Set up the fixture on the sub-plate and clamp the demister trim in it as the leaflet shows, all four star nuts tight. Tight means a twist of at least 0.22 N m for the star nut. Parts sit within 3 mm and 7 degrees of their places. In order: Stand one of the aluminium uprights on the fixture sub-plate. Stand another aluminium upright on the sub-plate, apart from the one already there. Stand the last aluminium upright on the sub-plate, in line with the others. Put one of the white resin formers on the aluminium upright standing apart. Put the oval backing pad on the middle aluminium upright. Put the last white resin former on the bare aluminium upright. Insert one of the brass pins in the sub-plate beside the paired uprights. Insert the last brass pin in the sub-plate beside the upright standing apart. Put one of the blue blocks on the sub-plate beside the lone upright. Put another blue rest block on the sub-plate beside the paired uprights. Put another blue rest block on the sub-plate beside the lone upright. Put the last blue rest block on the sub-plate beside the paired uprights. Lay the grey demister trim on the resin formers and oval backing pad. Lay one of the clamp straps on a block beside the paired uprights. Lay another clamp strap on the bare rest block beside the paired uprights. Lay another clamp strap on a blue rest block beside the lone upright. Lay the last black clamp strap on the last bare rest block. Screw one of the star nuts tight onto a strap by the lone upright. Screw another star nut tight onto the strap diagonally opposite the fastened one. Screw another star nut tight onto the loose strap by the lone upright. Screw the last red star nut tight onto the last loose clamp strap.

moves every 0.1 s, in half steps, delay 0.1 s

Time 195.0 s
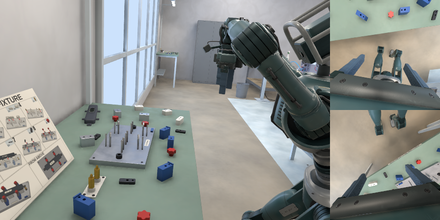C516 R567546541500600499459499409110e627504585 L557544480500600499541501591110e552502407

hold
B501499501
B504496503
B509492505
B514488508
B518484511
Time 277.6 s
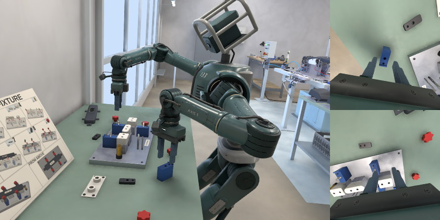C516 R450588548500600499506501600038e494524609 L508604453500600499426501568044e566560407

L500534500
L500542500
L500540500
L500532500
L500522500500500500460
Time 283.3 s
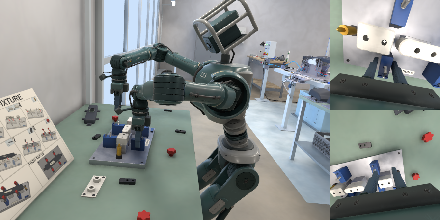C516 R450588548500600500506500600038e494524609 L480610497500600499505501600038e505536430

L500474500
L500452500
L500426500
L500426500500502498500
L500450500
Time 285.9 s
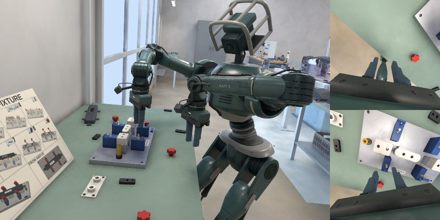C516 R483588494501600500451500587038e487523569 L535592467500600499451501587038e595529424

B482490574
B483491570
B485491565
B486492558
B488494551
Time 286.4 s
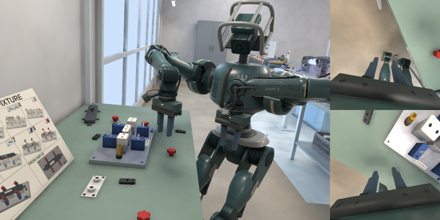C516 R509588475501600500429500571038e492523549 L566592464500600499429501571038e636529439

B489495544
B491496535
B494497526
B496498517
B498499507
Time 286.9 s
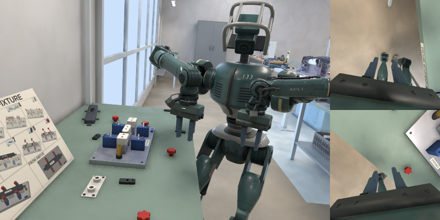C516 R525588469501600500419500559038e497523538 L584592466501600499419501559038e656529453

hold
hold
hold
hold
R491498512500506500500
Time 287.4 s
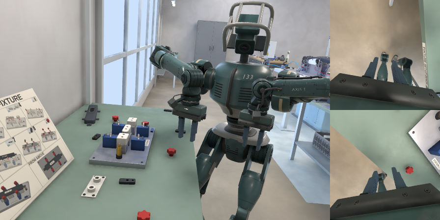C516 R527588468501600500418500558038e498523538 L585592466501600499418501558038e658529454

R479496526500512500536
R460496548500522500500
R442498570500532500500
R428498585500538500500
R424500591500540498500
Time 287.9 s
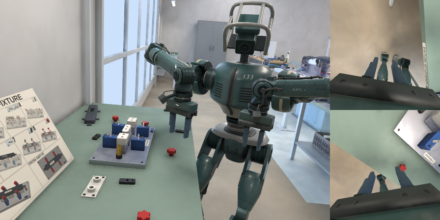C516 R518587478500600500429500571061e489521548 L585592466501600499418501558038e658529454

R424500593500542498500
R424500593502542500500e461494600
R424500593502542500500e469498602
R424500593502542499500e473508603
R421502594502544499500
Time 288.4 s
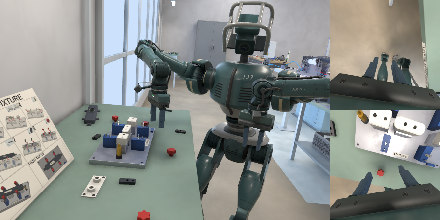C516 R496587503500600499462501593074e476520576 L585592466501600499418501558038e658529454

R422500592502542500500
R422500592502542500500
R422500592502542500500e496546602
R424500591502542500500
R422500592502544500500
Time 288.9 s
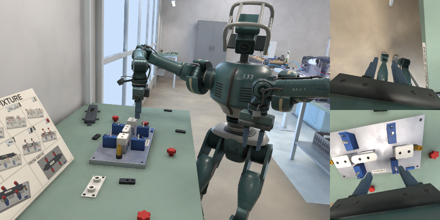C516 R474587529501600499502501600074e472528605 L585592466501600499418501558038e658529454

R420500592502542500500
R420502592502542500500
R420506592501542502500
R420510592501542502500
R420518592502542500500
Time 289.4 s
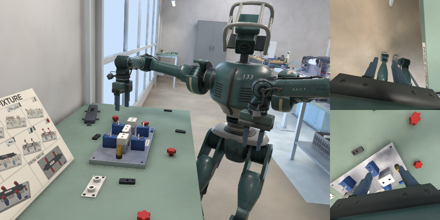C516 R452588554501600499542500591074e476542626 L585592466501600499418501558038e658529454

R420528592502542500500
R420534594501542502500
R420536594501542502500
R420534592502542500500
R420534594502542500500
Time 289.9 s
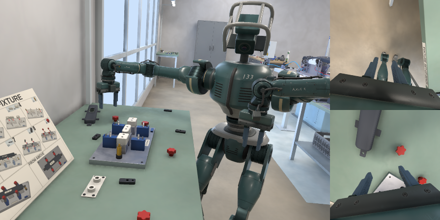C516 R430596580501600499575500566074e481551635 L585592466501600499418501558038e658529454

R417536595501542502500
R420534594501542502500
R423532586502540500500
R432528576501534502500
R449520558501526502500
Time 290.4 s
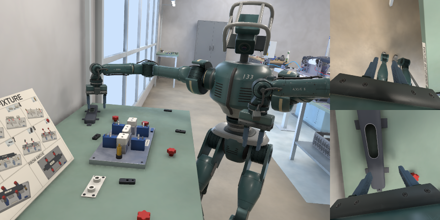C516 R409606605502600499595499532074e479549632 L585592466501600499418501558038e658529454

R467512535501516502500
R482504514
R493500502
hold
hold
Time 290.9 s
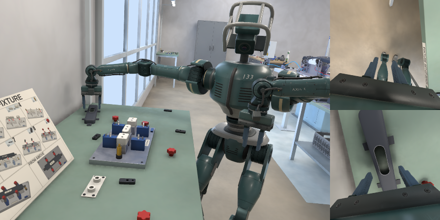C516 R401609613501600499598500519074e475547625 L585592466501600499418501558038e658529454

R498530500
R498556501
R497548503
R500526500500500500460
R500510500500500500460
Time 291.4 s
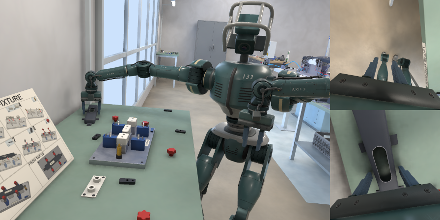C516 R401618614500600499598500519074e474549623 L585592466501600499418501558038e658529454

R500502500500500500460
R500500500500500500460
R500500500500500500460
R500500500500500500490
R500498500500500500490
R500488500500500500490
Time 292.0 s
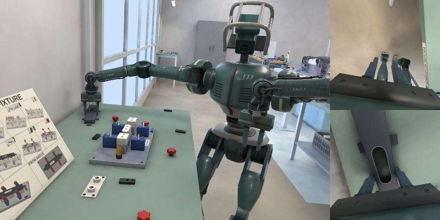C516 R401619613500600500598500519055e474549622 L585592466501600499418501558038e658529454

R500474500
R500454500
R505438497500498500500
R522430495500490500500
R543432494500480500500
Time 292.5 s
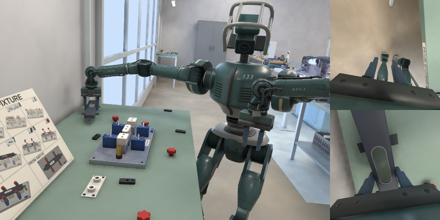C516 R401609613500600499598500519055e475547625 L585592466501600499418501558038e658529454

R565434487498468500500
R583436479498456500500
R587454474500450498500
R584472469500448498500
R575488463500448498500
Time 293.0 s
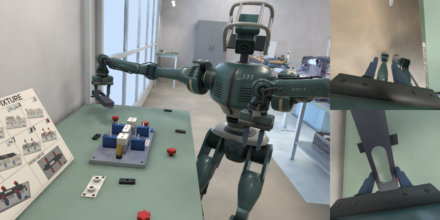C516 R419592610499600499586501551055e486555642 L585592466501600499418501558038e658529454

R571498455500448498500
R561502451499448496500
R554502445499446496500e502508500
R547500442500448498500
R544500439500448500500
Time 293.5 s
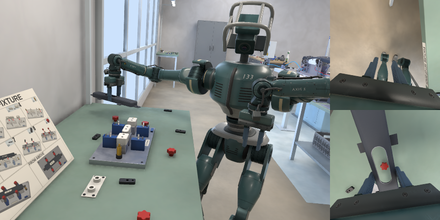C516 R437591598500600500552500586055e490559646 L585592466501600499418501558038e658529454

R538500435499448498500
R533500434499448498500
R527500430500448500500
R525500430500450500500
R522500427498448500500
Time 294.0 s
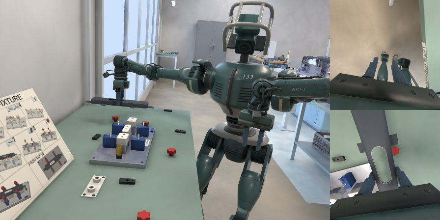C516 R447591580500600500504500600055e486555642 L585592466501600499418501558038e658529454

R518500426498448500500
R518500426500450500500
R517498424500450500500
R514498425500450500500
R515498423498448500500
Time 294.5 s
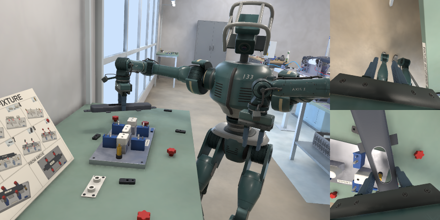C516 R453591560500600500456500590055e478547630 L585592466501600499418501558038e658529454

R515500423498448500500e477468441
R517498424500450500500e480464438
R518498426500450500500
R519498429500450500500
R521500429498448500500
